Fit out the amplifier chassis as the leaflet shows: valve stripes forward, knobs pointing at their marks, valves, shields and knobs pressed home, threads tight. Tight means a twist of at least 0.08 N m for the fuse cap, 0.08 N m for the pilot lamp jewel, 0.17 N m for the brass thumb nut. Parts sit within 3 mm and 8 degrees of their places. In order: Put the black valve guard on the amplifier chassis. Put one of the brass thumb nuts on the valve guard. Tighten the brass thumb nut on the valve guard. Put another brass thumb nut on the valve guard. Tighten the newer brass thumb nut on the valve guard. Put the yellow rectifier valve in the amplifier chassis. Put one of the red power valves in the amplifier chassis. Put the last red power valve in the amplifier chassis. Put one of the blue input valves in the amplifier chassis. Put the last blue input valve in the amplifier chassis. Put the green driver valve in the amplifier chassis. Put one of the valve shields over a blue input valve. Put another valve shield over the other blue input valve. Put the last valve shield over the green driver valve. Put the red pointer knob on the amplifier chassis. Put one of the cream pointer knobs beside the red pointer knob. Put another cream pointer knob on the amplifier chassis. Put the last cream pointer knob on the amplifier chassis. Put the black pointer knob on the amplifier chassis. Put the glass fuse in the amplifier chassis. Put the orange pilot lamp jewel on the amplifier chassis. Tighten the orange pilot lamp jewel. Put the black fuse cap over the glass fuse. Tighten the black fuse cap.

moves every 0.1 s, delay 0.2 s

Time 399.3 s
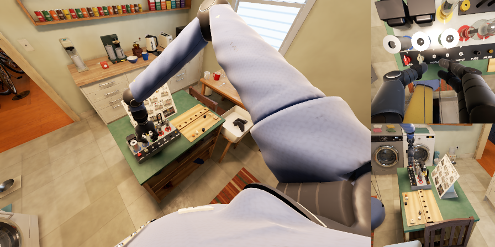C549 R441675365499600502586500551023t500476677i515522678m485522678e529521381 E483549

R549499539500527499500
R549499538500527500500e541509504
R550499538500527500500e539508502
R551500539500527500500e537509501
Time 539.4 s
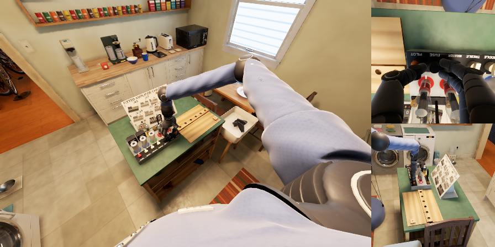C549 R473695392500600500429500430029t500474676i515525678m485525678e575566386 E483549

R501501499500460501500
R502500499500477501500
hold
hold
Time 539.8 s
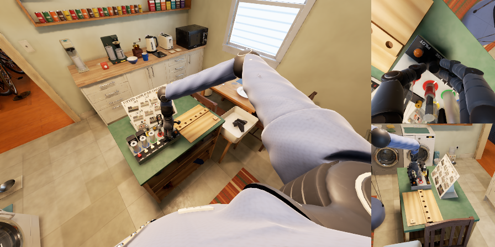C549 R472695393500600500483500401029t500473677i515525678m485526678e572561386 E483549

Rt500502500i500499500m500499500
Rt500505500i500496500m500496500
hold
Rt500505500i500496500m500496500
Rt500505500i500496500m500496500
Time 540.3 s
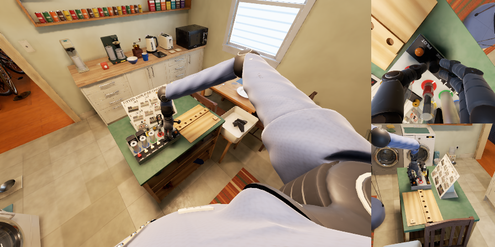C549 R472694393500600500485500401026t500475677i515524678m485524678e572560386 E483549

Rt500505500i500496500m500496500
Rt500499500i500496500m500496500
R501501499i500495500m500495500
Rt500506498i500498499m500498499
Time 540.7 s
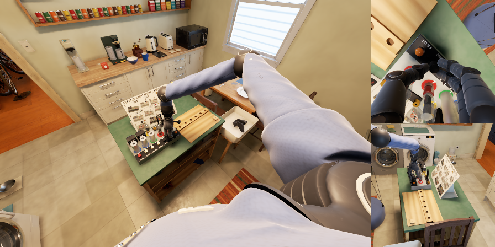C549 R472694393500600500485500401016t500480677i515519678m485519678e572560386 E483549

Rt500513496i500495498m500495498
Rt500516494i500492497m500492497
R502501499500514500500i500492497
R502501498500535499500t500514494i500490496m500490496
R503500498500548499500e494519499
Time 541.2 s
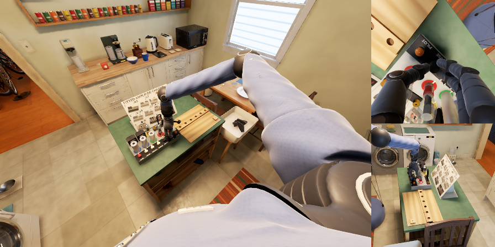C549 R472694393500600500485500401014t500482676i515517678m485518678e572560386 E483549

R502500498501551500500
R502500498501551500500
R502500498500551500500e492517499
R501501498500536500500
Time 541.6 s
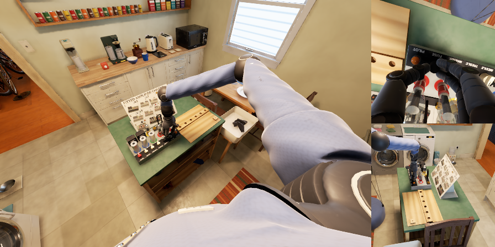C549 R473695393500600500432500427013t500482676i515517677m485518678e575566385 E483549

R501500499500516500500
R501500499
hold
Rt500513495i500492497m500491497
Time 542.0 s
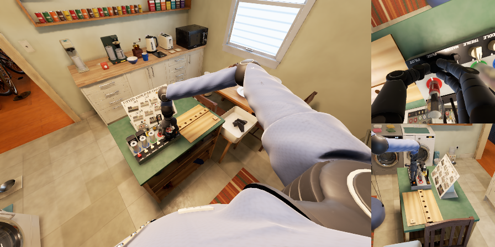C549 R473695392500600500405500470013t500482676i515517677m485518677e576570385 E483549

Rt500506498i500496499m500496499
R501500499500499500500t500499500i500501500m500501500
Rt500498500i500502500m500502500
R501501499500498500500t500498500i500503500m500503500
R501501500500485500500t500497500i500504500m500504500
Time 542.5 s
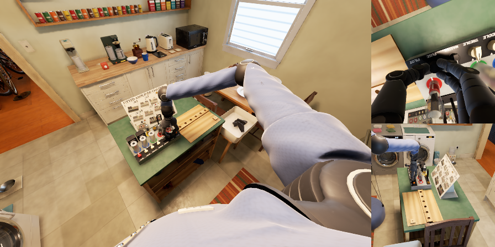C549 R473694392500600500405500470016t500480677i515518678m485519678e576570385 E483549

R501501500500467500500t500494500i500506500m500505500
R501501500500454500500
R500500501500450501500e482487503
R500500501500449501500
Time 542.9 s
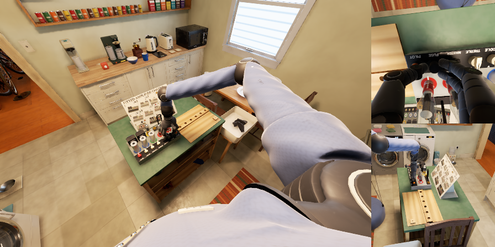C549 R473695392500600500414500449023t500477677i515522678m485523678e575569385 E483549

R501500500500449501500e481485503
R501500499500463500500
hold
R502500499500497500500
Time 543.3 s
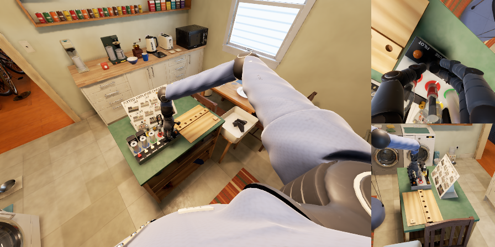C549 R472695393500600500479500402029t500473677i515525678m485525678e573562386 E483549

hold
hold
Rt500502500i500499500m500499500
Rt500505500i500496500m500496500
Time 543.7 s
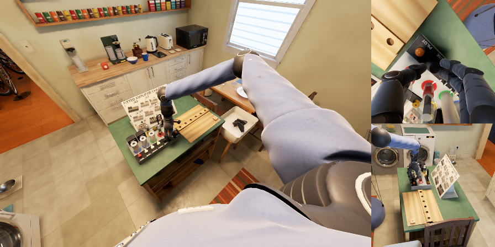C549 R472695393500600500485500401029t500473677i515525678m485525678e572561386 E483549

Rt500505500
Rt500505500i500496500m500496500
Rt500505500i500496500m500496500
Rt500505500i500496500m500496500
Rt500500499i500496500m500495500
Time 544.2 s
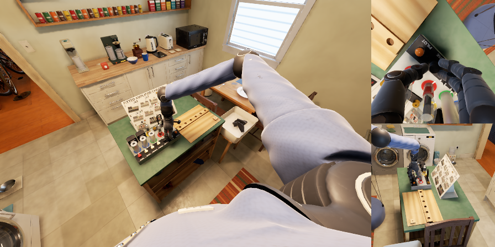C549 R472695393500600500485500401020t500479677i515521678m485521678e572561386 E483549

Rt500499499i500499500m500501500
Rt500506498i500498499m500497499
Rt500513496i500494498m500493497
Rt500517494i500490496m500489496
R501501499500515500500m500489496
R502500498500535500500i500490496
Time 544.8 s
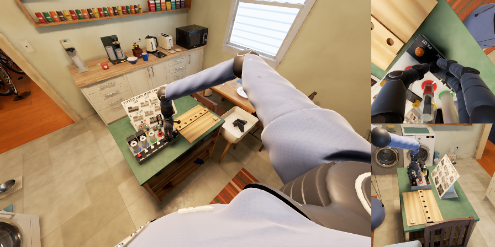C549 R472695393500600500485500401015t500481676i515518678m485519678e572561386 E483549

R502500498501548500500e495519499
R502501498501551500500
R501500498500551500500
R501500498500550500500e492517499
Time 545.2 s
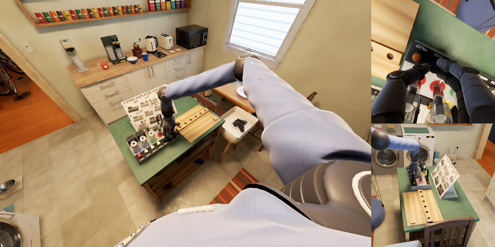C549 R473695393500600500446500416013t500483676i515517677m485519678e574565386 E483549

R501501498500537500500
R500500499500517500500
hold
hold
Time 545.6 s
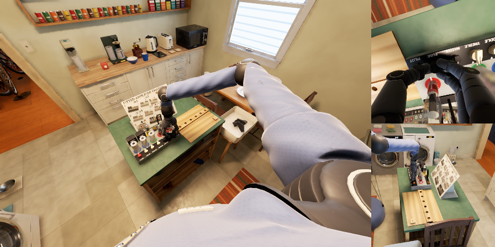C549 R473695392500600500406500467013t500483676i515517677m485518678e576570385 E483549

R501500499500500500500
hold
hold
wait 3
R501500499
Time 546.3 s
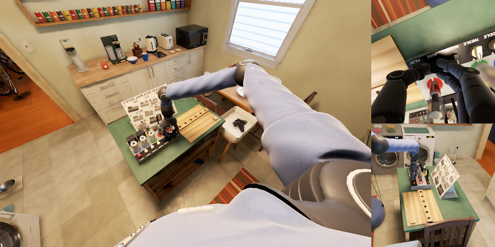C549 R473695392501600500404501471013t500483676i515517677m485518678e576571385 E483549

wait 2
R501500499500499500500t500508497i500494498m500493498
R500500500500498500500t500501500i500499500m500499500
Rt500499500i500501500m500501500
R501501499500495501500t500498500i500503500m500503500
R501501500500479501500t500497500i500504500m500504500
R501500500500462500500t500494499i500506500m500506500
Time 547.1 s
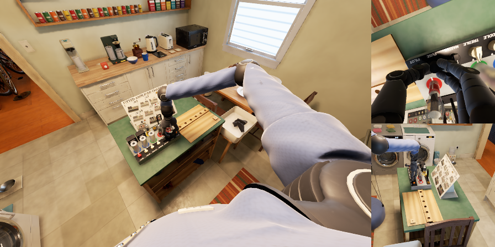C549 R473694392501600500405501469016t500480677i515518678m485519678e576570385 E483549

R501500500500453500500t500494499m500504500e479486504
R500500500500450501500t500496500
R500500500500448501500
R501500500500452500500
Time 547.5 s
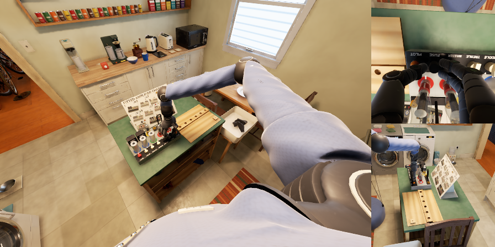C549 R472694393500600500428500430027t500475676i515524678m485524678e574566385 E483549

R502500500500470500500
hold
R501500499500498500500
hold
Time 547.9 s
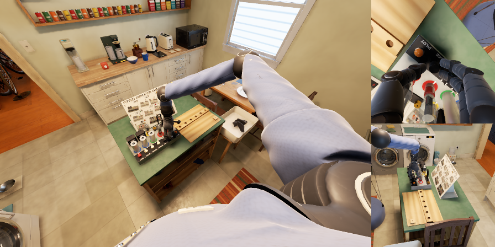C549 R472694393501600500484500401029t500473677i515525678m485525678e572561386 E483549

R501501499
Rt500504500i500497500m500496500
Rt500505500i500496500m500495500
Rt500505500m500495500
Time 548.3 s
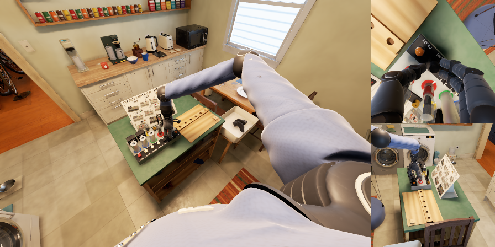C549 R472694393501600500485500401029t500473677i515525678m485525678e572561386 E483549

Rt500505500i500496500m500495500
Rt500505500i500496500m500495500
Rt500505500i500496500m500495500
Rt500500499i500500501m500500499
Rt500506498i500497499m500496498
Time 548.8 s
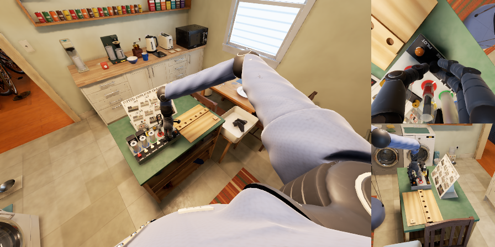C549 R472694393501600500485500401016t500480677i515519678m485518678e572561386 E483549

Rt500511495i500493497m500491497
Rt500516494i500489496m500488496
R502500499500504501500t500514494e487503501
R502500498500521500500e492507500
R502500498501539500500m500489496
R502500498501549500500t500514494
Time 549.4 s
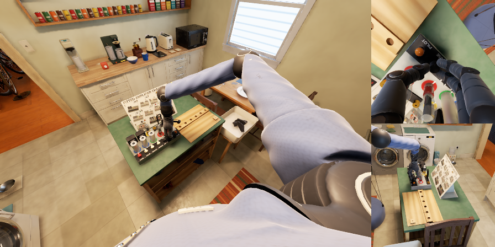C549 R472694393500600500483500401013t500482676i515518677m485517678e572561386 E483549

R502500498500552500500e494518499
R502500498500552500500
R502500498500548500500
R501500498500530500500
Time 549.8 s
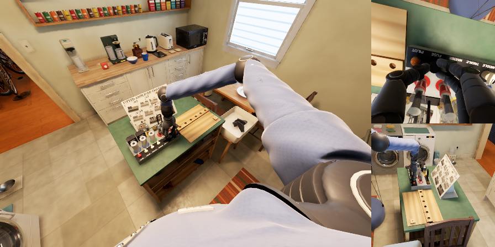C549 R473695393500600500428500431013t500482676i515517677m485517678e575567385 E483549

hold
R501500499500502500500
hold
hold
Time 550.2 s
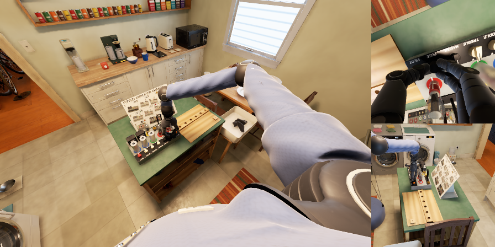C549 R473694392500600500404500470013t500482676i515517677m485517678e577571385 E483549

R501500499500499500500t500511496i500493497m500492497
Rt500504499i500498499m500497499
R501500499500498500500t500499500i500501500m500501500
R501500499500495500500t500498500i500502500m500502500
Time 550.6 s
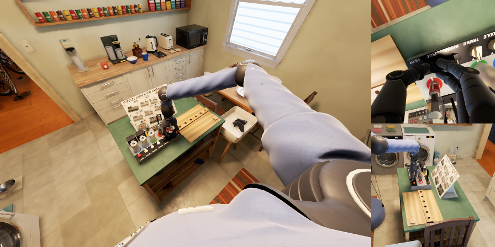C549 R473694392500600500404500470013t500482676i515517677m485517678e577571385 E483549

R501500500500480500500t500497500i500503500m500503500
R501500500500462500500t500496500i500504500m500504500e482491503
R501501500500452500500t500494499i500506500m500506500
R501500500500449501500t500496500i500504500e480484504
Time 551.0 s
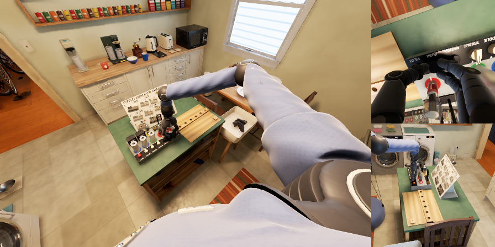C549 R473694392500600500409500458018t500479677i515520678m485519678e576570385 E483549

R501501500500449501500
R500500500500452501500
R501500499500470500500
R501500500500489500500
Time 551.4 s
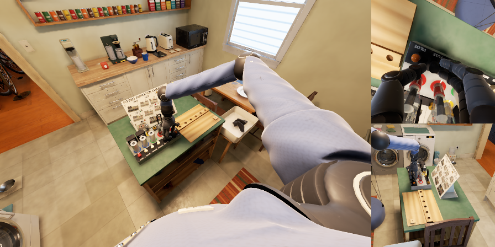C549 R472694393500600500459500409029t500474677i515525678m485525678e573562386 E483549

hold
R502501499
Rt500505500i500497500m500496500
Ri500496500m500495500
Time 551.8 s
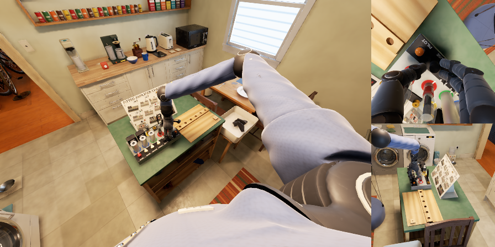C549 R472694393500600500485500401029t500473677i515525678m485525678e572560386 E483549

Rt500505500m500495500
Rt500505500i500496500m500495500
Rt500505500i500496500m500495500
Rt500501500i500496500m500495500
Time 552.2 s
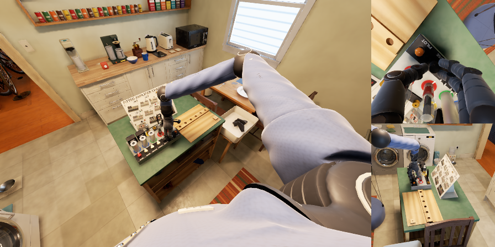C549 R472694393500600500485500401021t500478677i515522678m485521678e572560386 E483549

Ri500496501m500500499
Rt500507497i500497499m500496498
Rt500513495i500494497m500492497
Rt500517493i500491495m500488496
R502500499500503500500t500515494
R502500498500520500500
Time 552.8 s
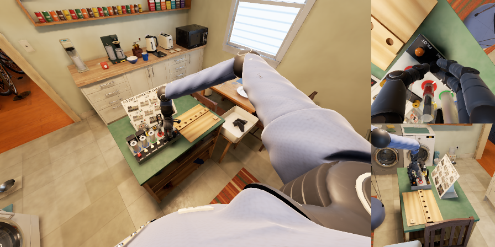C549 R472694393500600500485500401014t500482676i515518678m485517678e572560386 E483549

R502499498501539500500i500491497e494516499
R502499498501549500500
R502500498500551500500e493517499
R502500498500552500500
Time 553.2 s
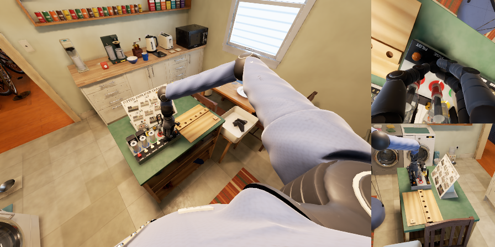C549 R473695393500600501450501413013t500482676i515518677m485517678e574564386 E483549

R502499498500549500500
R501500498500530500500
R501500499500511500500
R501499499500502500500
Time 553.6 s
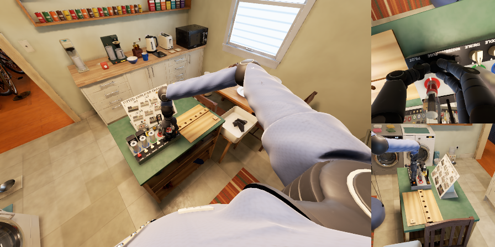C549 R473695392500600500406500467013t500482676i515518677m485517678e577570385 E483549

hold
hold
R501500499500499500500t500511496i500493497m500492497
Rt500504499i500498499m500497499
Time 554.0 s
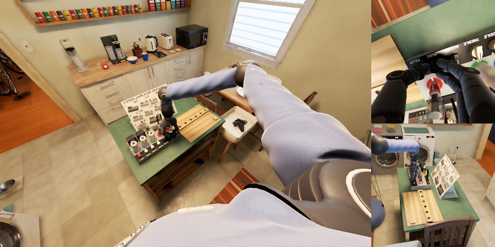C549 R473695392500600500404500471013t500482676i515518677m485517678e577571384 E483549

R501499499500498500500t500499500i500501500m500501500
R501500499500495500500t500498500i500502500m500502500
R501500499500480500500t500497500i500503500m500503500e486495502
R501500500500462501500t500496500i500504500m500504500
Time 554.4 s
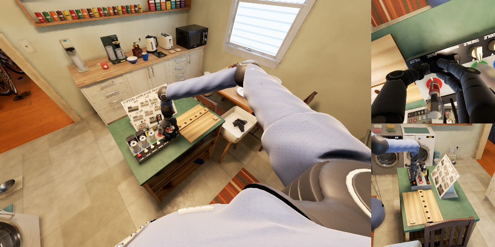C549 R473695392500600500405500468016t500480677i515519678m485518678e576571385 E483549

R501500500500452501500t500494499i500505500m500506500e481485504
R501501500500450500500t500495500
R500499500500449500500t500497500
R500500499500452500500m500501500
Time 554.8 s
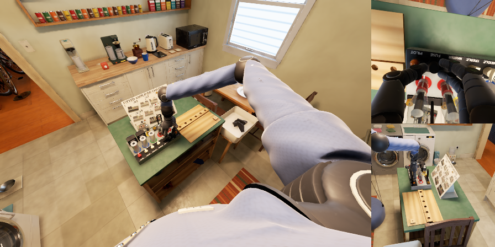C549 R473695393500600500435500424026t500475676i515524678m485524678e575567385 E483549

R502501499500469500500
hold
R502500500
hold
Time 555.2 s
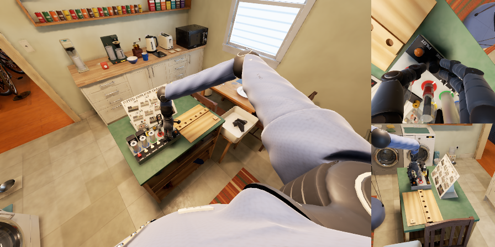C549 R472694393501600500485500401029t500473677i515525678m485525678e572561386 E483549

Rt500504500i500497501m500496500
Rt500505500i500496501m500495500
Rt500505500i500496500m500495500
Rt500505500i500494500m500495500
Rt500505500i500494500m500495500
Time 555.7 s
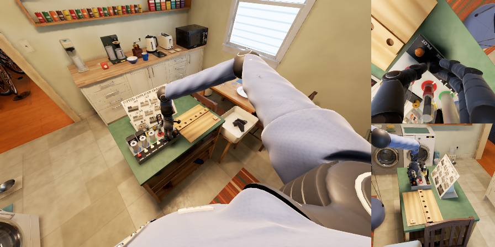C549 R472694393501600500485500401024t500476677i515523678m485523678e572561386 E483549

Rt500502500i500495500m500495500
Rt500499500i500494500m500500499
Rt500506498i500496498m500495498
Rt500512496i500493497m500491497
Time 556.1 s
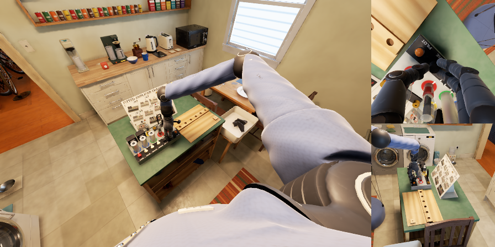C549 R472694393501600500485500401016t500479677i515517679m485519678e572561386 E483549

Rt500512495
R501500499500503501500t500511496i500493497
R502500499500520500500m500491497e492508500
R502500499500539500500
R502500498500549500500t500511496m500490497e493518499
R502500498500551500500t500513495i500491497m500489496
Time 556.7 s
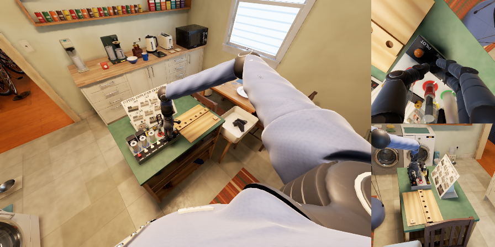C549 R472694393500600500474500404013t500481676i515516678m485518678e573562386 E483549

R502500498500552500500t500514494i500490496m500488495
R501500498500548499500m500487495e492517499
R501500499500531499500t500514494
hold
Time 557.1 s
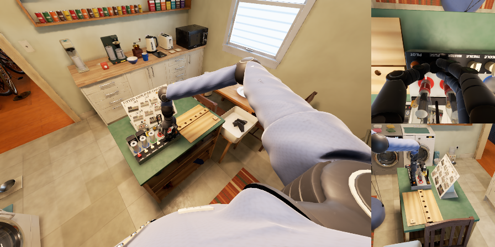C549 R473695392500600500416500446013t500482676i515516678m485518678e576569385 E483549

R501500500501502500500
hold
hold
R501500500500499500500t500511496i500492497m500491497
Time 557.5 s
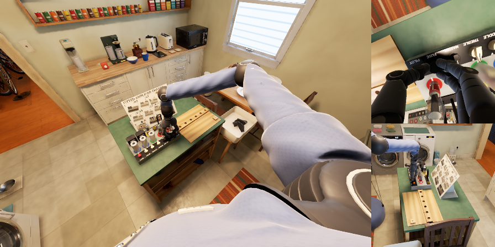C549 R473695392501600500404501471013t500482676i515516678m485518678e576571385 E483549

R501500500500498500500t500504499i500497499m500497499
Rt500499500i500501500m500501500
R501500500500495500500t500498500i500502500m500502500
R501500500500479501500t500497500i500503500m500503500
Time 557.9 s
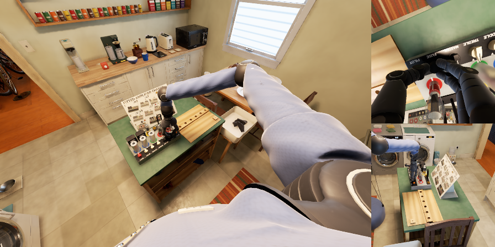C549 R473695392501600500405501470014t500481677i515516678m485518678e576571385 E483549

R501500501500462501500t500496500i500504500m500504500e483491503
R501500500500452500500t500494500i500508500m500505500
R500500500500449500500t500496500
R500501499500449500500i500504500e481487503
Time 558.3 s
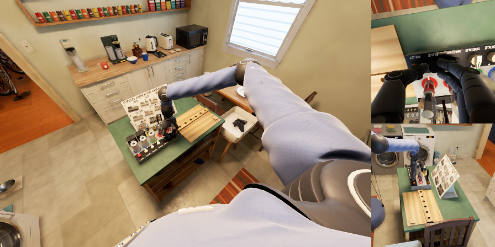C549 R473695393500600500417500444021t500478677i515520678m485522678e576569385 E483549

R501500500500452501500i500501500
R501499500500469500500
R502500499500488500500
hold
